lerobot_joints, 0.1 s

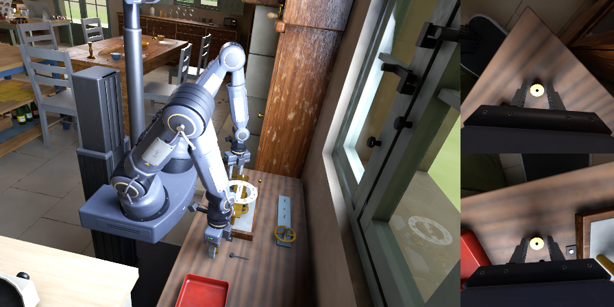R joints 0 33 -1 133 -56 24 -121, 322 -197 14, 0 1 -100, 12 99 1, 40. L joints -22 35 -39 134 8 14 108, 313 252 14, 0 0 -100, 80 60 0, 40. Torso joints 465. Base. Camera 404 -833 750, -10 86 -50, 98 18 12
{"right_j1.pos": -0.1, "right_j2.pos": 32.6, "right_j3.pos": -0.9, "right_j4.pos": 133.1, "right_j5.pos": -55.7, "right_j6.pos": 23.5, "right_j7.pos": -120.7, "right_grip.pos": 36, "left_j1.pos": -21.6, "left_j2.pos": 34.9, "left_j3.pos": -39.4, "left_j4.pos": 133.5, "left_j5.pos": 7.5, "left_j6.pos": 14.0, "left_j7.pos": 107.9, "left_grip.pos": 36, "t1.pos": 464.9, "forward.pos": 0.0, "left.pos": 0.0, "turn_left.pos": 0.0}

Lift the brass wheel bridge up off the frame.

{"right_j1.pos": -0.1, "right_j2.pos": 32.6, "right_j3.pos": -0.9, "right_j4.pos": 133.1, "right_j5.pos": -55.6, "right_j6.pos": 23.6, "right_j7.pos": -120.8, "right_grip.pos": 36, "left_j1.pos": -22.0, "left_j2.pos": 34.7, "left_j3.pos": -39.7, "left_j4.pos": 133.4, "left_j5.pos": 7.4, "left_j6.pos": 14.4, "left_j7.pos": 108.0, "left_grip.pos": 36, "t1.pos": 464.9, "forward.pos": 0.1, "left.pos": -0.1, "turn_left.pos": 0.0}
